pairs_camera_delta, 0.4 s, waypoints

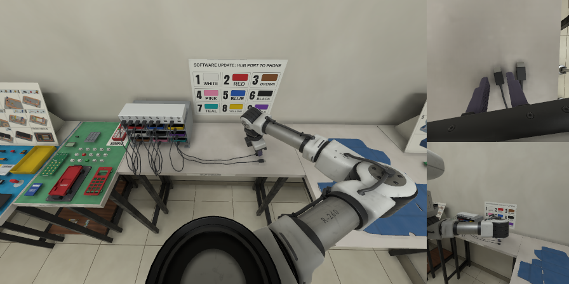R 214 40 738, 33 57 75, 19 74 -64, 30. Base. Head 0 49. Camera 614, 0 -66 -75

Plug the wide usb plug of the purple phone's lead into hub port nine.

position x=+0 y=+13 z=+15 rotation rx=+0.1 ry=-0.1 rz=+0.0 | head pan=-0.1 tilt=+0.0
